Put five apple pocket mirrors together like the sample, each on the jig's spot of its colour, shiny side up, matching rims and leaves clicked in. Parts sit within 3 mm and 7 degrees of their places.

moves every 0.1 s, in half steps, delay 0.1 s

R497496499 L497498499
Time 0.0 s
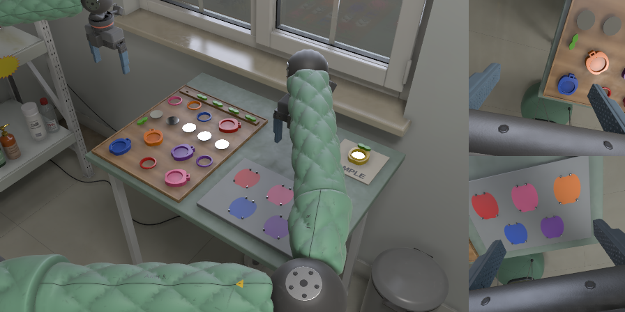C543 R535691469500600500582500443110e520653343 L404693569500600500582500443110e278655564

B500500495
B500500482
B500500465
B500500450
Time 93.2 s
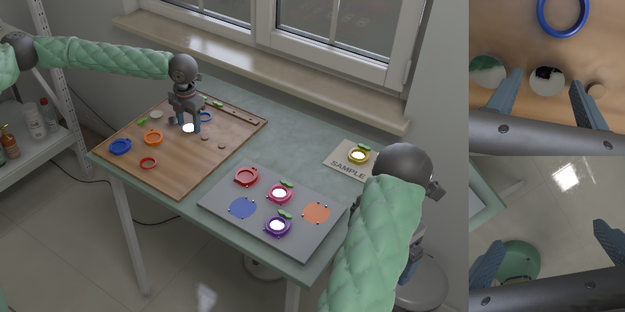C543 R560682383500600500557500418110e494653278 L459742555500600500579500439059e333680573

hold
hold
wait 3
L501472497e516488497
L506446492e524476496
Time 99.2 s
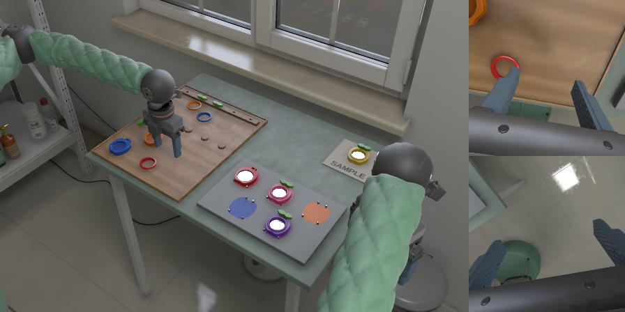C543 R560682383500600500557500418110e494653278 L445727512500600500579500439065e337673572

L421522521
L451526513
L479520505
hold
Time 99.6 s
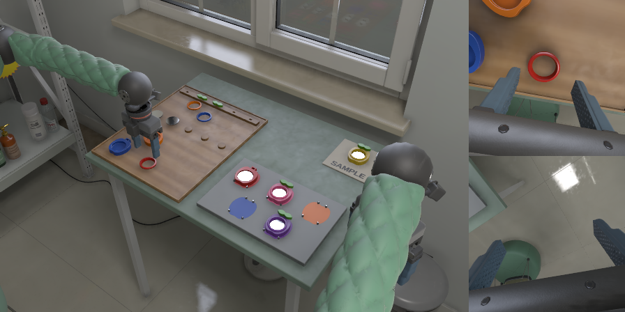C543 R560682383500600500557500418110e494653278 L431732515500600500579500439065e321675575

hold
hold
hold
L496516499
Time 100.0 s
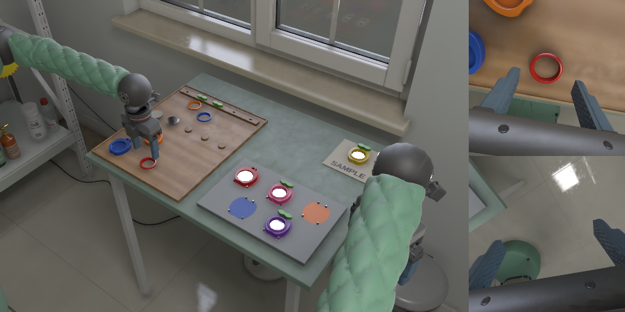C543 R561682383500600500557500418110e494653278 L431733516500600500579500439065e320676575

L496536499
L496542499
L496536501
L496526501
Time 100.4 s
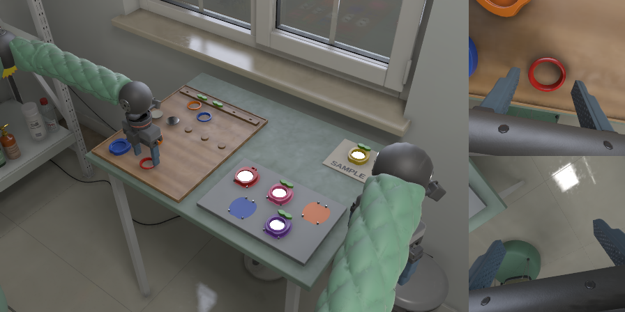C543 R560682383500600500557500418110e494653278 L431740515500600500579500439065e320679575

L498518501
L498508501
hold
hold
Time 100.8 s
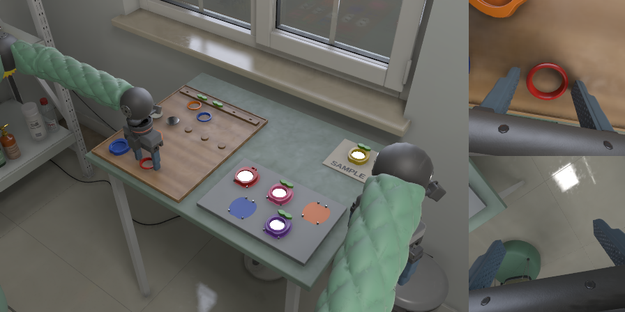C543 R560682383500600500557500418110e494653278 L431744516500600500579500439065e320681575

hold
L497498499499500498480
hold
L498498501500500500500
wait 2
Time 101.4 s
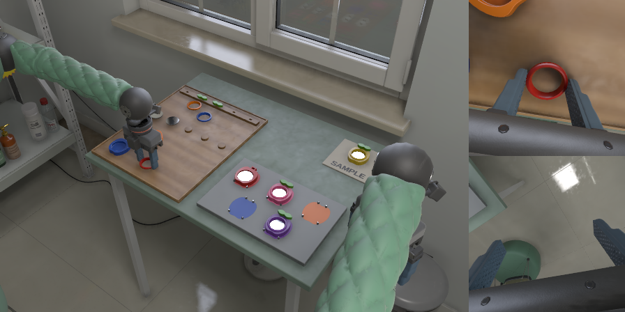C543 R560682383500600500557500418110e494653278 L431744515500600500579500439049e319681575

hold
L497498499500500500496
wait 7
L500472500e512488498
Re506502513 L508446497e518476498
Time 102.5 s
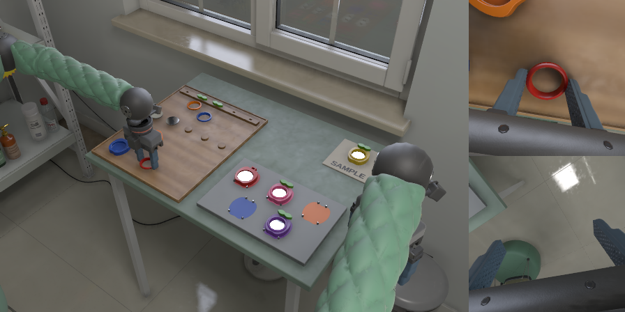C543 R560682383500600500557500418110e494653278 L431744515500600500579500439049e320681575

L531428491e543472496
Re506512513 L556430485e569478491
L579444479e595476486
L593474474
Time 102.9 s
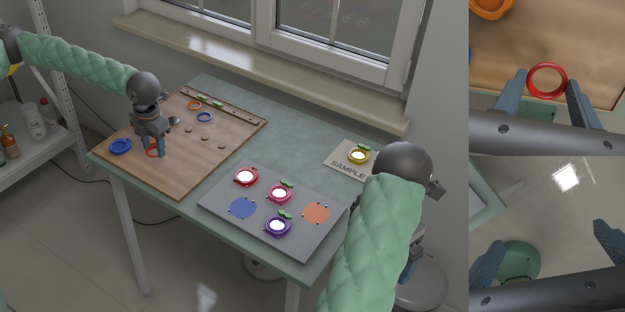C543 R560682383500600500557500418110e494652278 L439730513500600500579500439049e327675574

L601484473
L598494472
L598498472
L601498473e605502461
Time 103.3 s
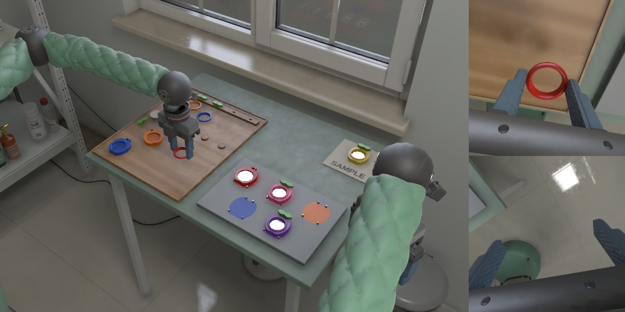C543 R561682383500600500557500418110e494653278 L461727507499600500579501439049e348674569

L601498473
L601498473
L600500471
L598502472
